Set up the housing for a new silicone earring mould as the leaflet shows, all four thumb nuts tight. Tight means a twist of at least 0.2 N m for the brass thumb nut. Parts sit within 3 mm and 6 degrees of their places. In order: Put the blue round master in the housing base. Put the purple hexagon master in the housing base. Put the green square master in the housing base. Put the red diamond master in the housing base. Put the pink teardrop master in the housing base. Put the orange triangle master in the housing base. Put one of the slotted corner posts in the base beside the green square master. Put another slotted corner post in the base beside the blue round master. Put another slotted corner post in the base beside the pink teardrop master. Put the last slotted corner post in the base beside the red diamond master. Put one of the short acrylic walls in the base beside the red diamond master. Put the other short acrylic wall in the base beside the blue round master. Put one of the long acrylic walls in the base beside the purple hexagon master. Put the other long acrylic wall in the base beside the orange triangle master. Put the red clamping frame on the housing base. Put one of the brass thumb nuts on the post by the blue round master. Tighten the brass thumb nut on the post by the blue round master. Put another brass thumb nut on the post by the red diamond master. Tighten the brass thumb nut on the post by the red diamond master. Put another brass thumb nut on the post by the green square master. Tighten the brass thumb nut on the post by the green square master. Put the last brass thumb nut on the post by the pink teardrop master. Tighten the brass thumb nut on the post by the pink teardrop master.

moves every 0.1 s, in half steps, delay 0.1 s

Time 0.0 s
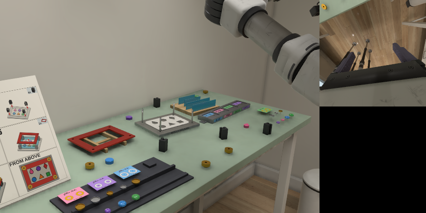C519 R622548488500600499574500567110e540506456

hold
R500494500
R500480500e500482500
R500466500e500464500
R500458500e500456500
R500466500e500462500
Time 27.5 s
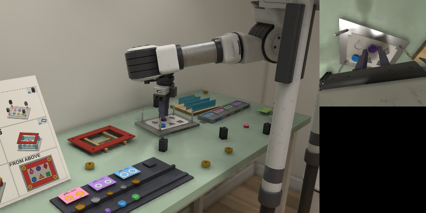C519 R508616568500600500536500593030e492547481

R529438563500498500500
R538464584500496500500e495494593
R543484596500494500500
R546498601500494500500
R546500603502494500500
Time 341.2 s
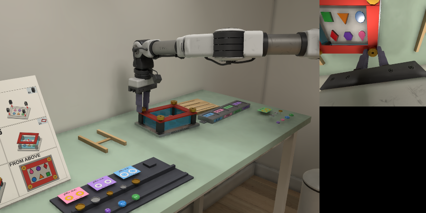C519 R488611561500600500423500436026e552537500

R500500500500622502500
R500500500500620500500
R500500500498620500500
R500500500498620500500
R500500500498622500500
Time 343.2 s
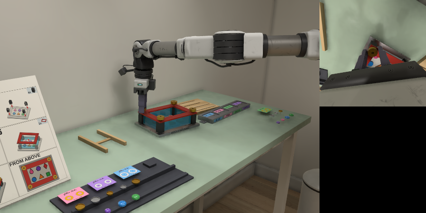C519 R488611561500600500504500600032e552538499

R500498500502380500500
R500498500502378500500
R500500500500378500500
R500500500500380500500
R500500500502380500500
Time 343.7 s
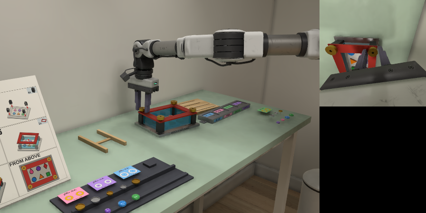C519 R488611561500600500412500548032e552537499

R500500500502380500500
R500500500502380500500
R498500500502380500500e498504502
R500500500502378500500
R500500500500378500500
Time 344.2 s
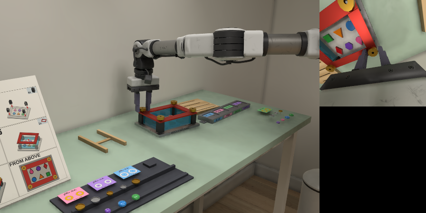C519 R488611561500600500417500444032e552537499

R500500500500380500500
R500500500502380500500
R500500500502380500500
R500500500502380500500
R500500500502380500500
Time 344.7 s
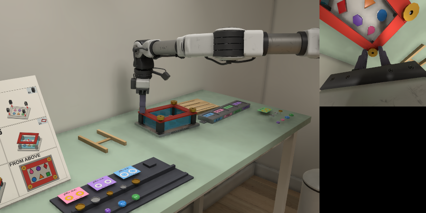C519 R488611561500600500513500401032e552536499

R500500500502380500500
R500500500502380498500
R500500500502380498500
R500500500500378500500
R500500500500378500500
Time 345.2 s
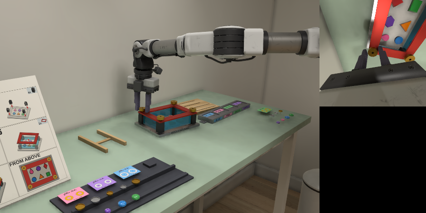C519 R488611561500600501597500477032e552535500

R500500500502396500486
R500500498500478500500
R500500500498566500500
R500500500498610500500
R500500500498620500500
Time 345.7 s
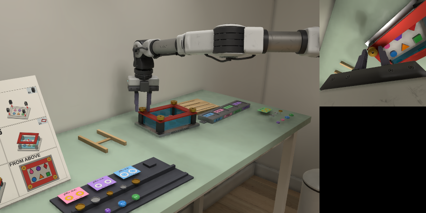C519 R488611561500600500600500507032e552534500

R500500500500620500500
R500500500500620500500
R500500500498620500500
R500500500498622500500
R500500500498622500500
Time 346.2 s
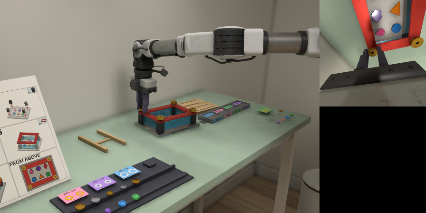C519 R488611561500600500552500415025e552535499

R500500500498614500500
R502500500498588500493
R502500500500558500504
R502500500500544500500
R502500500500540500500
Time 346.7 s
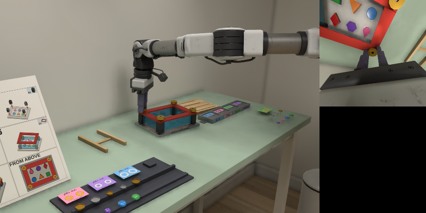C519 R488611561500600500468500405025e552536499

R500500500498540500500
R500500500498544500500
R500500500498572500500
R500500498498602500500
R500500498498618500500
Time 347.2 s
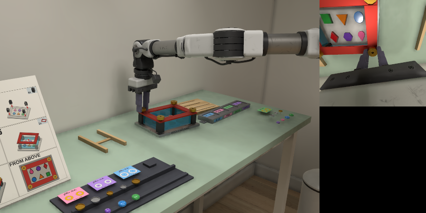C519 R488611561500600500429500430025e552536500

R500500498498620500500
R500500498498620502500
R500500498498620502500
R500500498498620500500
R500500498498620500500
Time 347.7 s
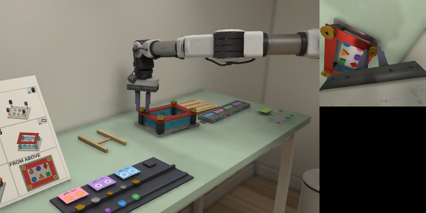C519 R488611561500600500405500530025e552537499

R500500498498620500500
R500500498498622500500
R498500498498622502500
R498500500498620502500
R498500500498620502500
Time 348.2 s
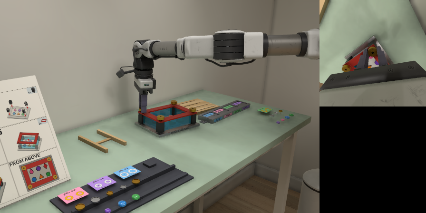C519 R488611561500600501484499599025e552538499

R498500500498612500500
R498500500498572500500
R498500500498528502500
hold
hold
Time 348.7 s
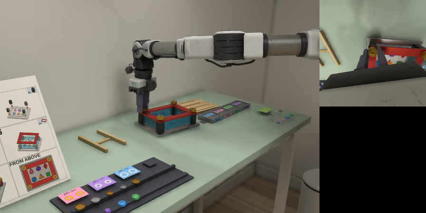C519 R488611561500600500556500583025e552538499

R498500500500450500510
R498500500500402500508
R498500500500380500500
R498500500502378500500
R500500502502378500500
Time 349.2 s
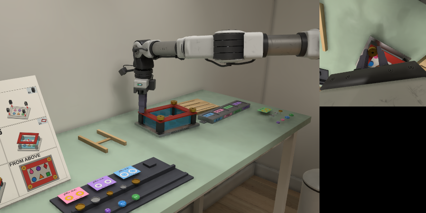C519 R488611561500600500505500600033e552538499

R502500500500380500500
R500500502500382500500e502504500
R500500502502380500500
R500502500502380500500
R500500498502380500500
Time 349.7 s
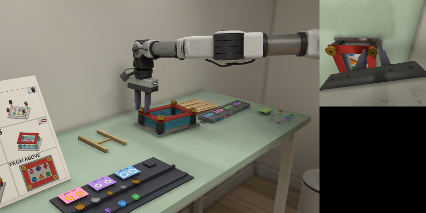C519 R488611561500600500408500540033e552538499

R500500500500380500500
R500500500500380500500
R500500502502382500500
R500500500502382500500
R500500500502380500500
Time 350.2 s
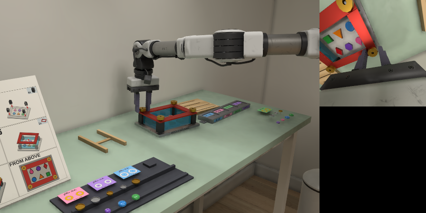C519 R488611561500600500416500446033e552537499

R500500500502380500500
R500500500502380500500
R500500500500380500500
R500500500500380500500
R500500500502382500500
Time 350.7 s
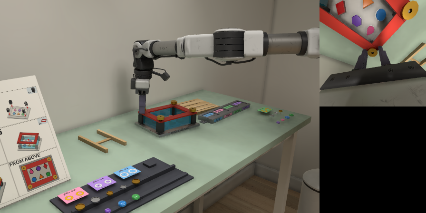C519 R488611561500600500510500400033e552536499

R500500500502382500500
R500498500502380498500
R500498500502380500500
R500500500500380500500
R500500500500380500500
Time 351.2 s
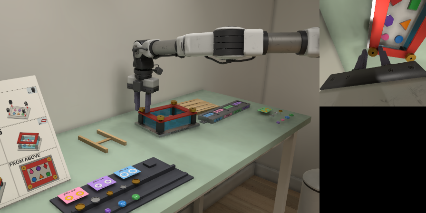C519 R488611561500600500593500462033e552535499

R500500500502396500486
R500500500502478500500
R500500500500566500500
R500502500498610500500
R500502500498618500500
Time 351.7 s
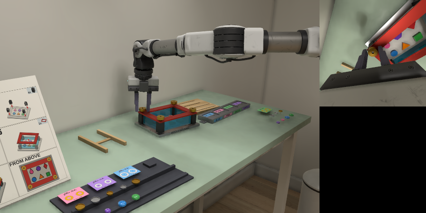C519 R488611561500600501600500503026e552535499

R500502500498620500500
R500502500498620500492
R500502500498620500500
R500500500500620500500
R500500500500476500500
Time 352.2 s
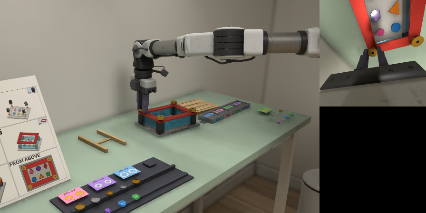C519 R488611561500600500540500408026e552536500

hold
hold
hold
hold
R500498500500512500490
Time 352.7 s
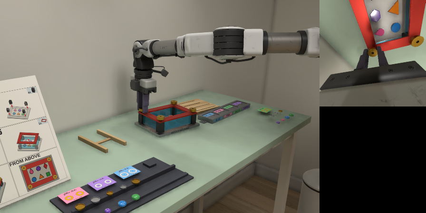C519 R488611561500600500558500419025e552536500

R500498500500524500500
R500498500500530500500
R500498500500532500500
R500498500500534500500
R500498500500532500500
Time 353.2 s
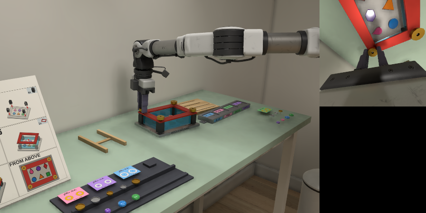C519 R488611561500600500542500409025e552536500

R500498500500522500500
hold
hold
R500498500500502500510
R500498500500500500507
hold
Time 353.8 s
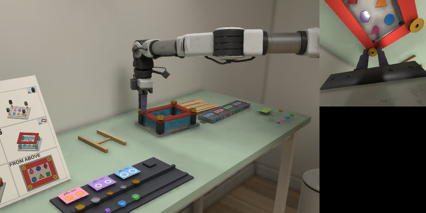C519 R488611561500600500529500404026e552536500

hold
hold
hold
R500498500
R500484500
R502470500
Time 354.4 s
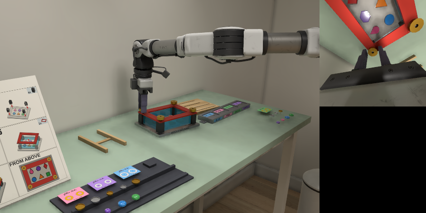C519 R488610561500600500529500404033e552535500

R506460497
R512456497
R519456492
R531458488
R544454483
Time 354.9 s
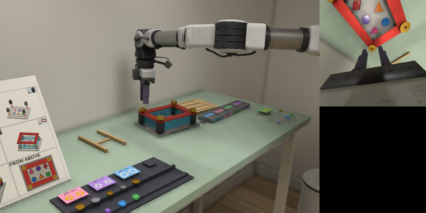C519 R491601560500600500529500404033e552530496

R558446477
R565440472
R567440472
R562446477
R552454482
